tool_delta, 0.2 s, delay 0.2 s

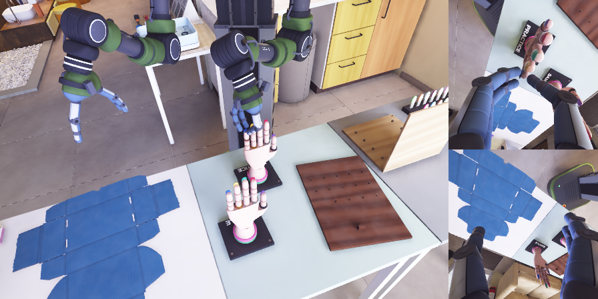R -378 439 576, 0 100 1, 57 0 82, 126, tips 0 -75 146, 12 74 147, -12 74 147. L 13 538 617, -7 99 9, 63 12 -77, 11, tips 0 15 144, 12 -12 146, -12 -14 146. Base. Camera 792, -7 71 70, 100 10 0

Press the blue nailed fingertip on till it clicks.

R500500500 L499483494491500500505t500502501i500497500m500498500 B500500500
